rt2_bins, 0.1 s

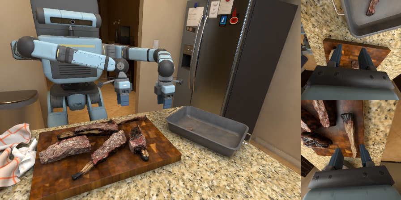R 665 167 1050, 24 -1 -97, -97 2 -24, 46. L 760 343 1061, 0 7 -100, 100 -1 0, 46. Camera 1390 -77 1386, -81 44 -38, 45 89 7

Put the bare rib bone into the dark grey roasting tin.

0 116 115 137 128 127 128 21 120 111 128 129 128 128 129
